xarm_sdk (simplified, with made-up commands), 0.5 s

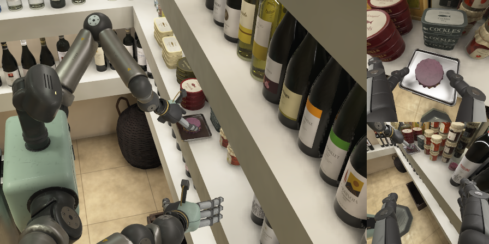R 434 -249 197, 46 68 -57, 86 -49 12, 126, tips 0 -75 145, 23 74 147, 0 74 147, -23 74 147. L 572 266 46, 70 22 -69, 22 -97 -8, 78, tips 0 49 145, 23 -96 135, 0 -47 147, -23 -96 135. Camera 196 -973 1148, 21 73 -65, 96 -26 2
right.set_servo_cartesian([433.5, -249.2, 196.7, 167.6, -54.6, 70.8])
right.set_gripper_position(850)
right.move_thumb(0.0, -75.3, 145.1)
right.move_index(23.0, 73.6, 146.7)
right.move_middle(0.0, 73.6, 146.7)
right.move_ring(-23.0, 73.6, 146.7)
left.set_servo_cartesian([571.9, 266.1, 46.0, -173.3, -46.4, 8.0])
left.set_gripper_position(528)
left.move_thumb(0.0, 49.2, 144.9)
left.move_index(23.0, -95.6, 135.3)
left.move_middle(0.0, -46.9, 146.6)
left.move_ring(-23.0, -95.6, 135.2)

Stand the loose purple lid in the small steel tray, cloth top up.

right.set_servo_cartesian([432.2, -250.2, 197.2, 167.5, -54.6, 70.9])
left.set_servo_cartesian([501.2, 210.0, 108.3, -173.9, -41.9, 8.7])
left.set_gripper_position(526)
left.move_thumb(0.0, 48.3, 144.9)
left.move_index(23.0, -102.5, 128.9)
left.move_middle(0.0, -47.0, 146.6)
left.move_ring(-23.0, -102.5, 128.9)
